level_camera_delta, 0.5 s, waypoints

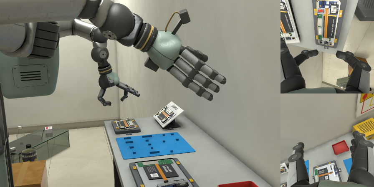R 147 109 766, 85 50 15, -2 33 -95, 126, tips 0 -75 145, 23 74 147, 0 74 147, -23 74 147. L -120 342 1488, 25 96 12, -95 26 -17, 43, tips 0 31 129, 23 -103 129, 0 -30 131, -23 -103 129. Base. Camera 1298, -1 20 98, 100 4 0

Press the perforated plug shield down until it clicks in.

R501501501500500500500 L501501501500500500501t500501501i500500500m500500500r500501501 B500500500
